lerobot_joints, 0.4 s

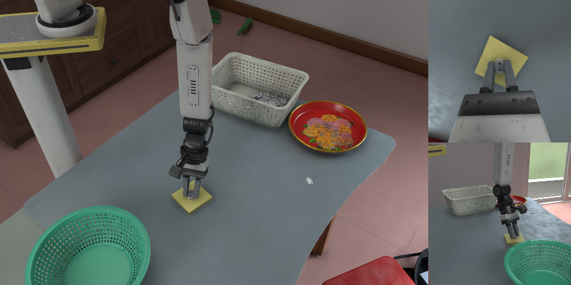R joints 34 81 102 -107 25 6, 354 -257 25, -16 -38 -91, -92 38 0, 17. Camera 353 -905 832, 7 71 -70, 99 -12 -3
{"j1.pos": 34.1, "j2.pos": 81.0, "j3.pos": 101.6, "j4.pos": -107.2, "j5.pos": 24.9, "j6.pos": 6.1, "grip.pos": 25}

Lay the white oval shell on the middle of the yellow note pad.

{"j1.pos": 34.1, "j2.pos": 81.0, "j3.pos": 101.6, "j4.pos": -107.2, "j5.pos": 24.8, "j6.pos": 6.0, "grip.pos": 40}
